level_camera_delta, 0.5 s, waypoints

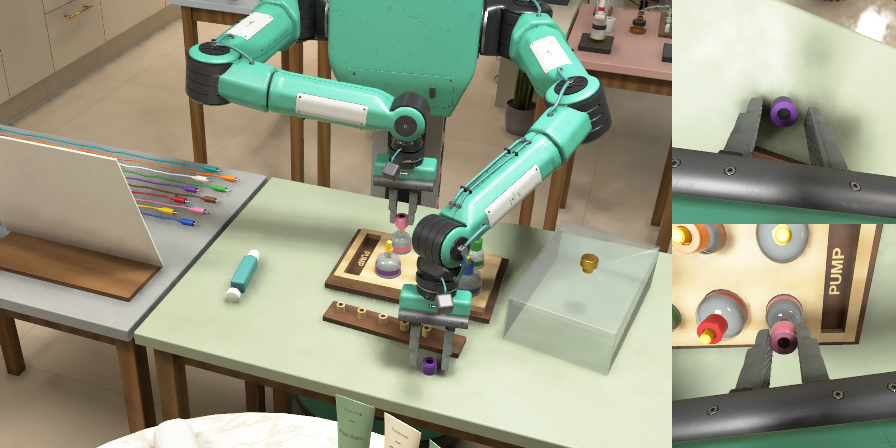R 137 857 1393, 0 100 0, -98 0 19, 23. L 166 935 1075, -4 98 -21, -98 0 19, 40. Base. Camera 959, 1 53 85, 100 -1 0

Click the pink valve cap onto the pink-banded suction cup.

R501509501500500500487 L500503500500500500500 B500500500
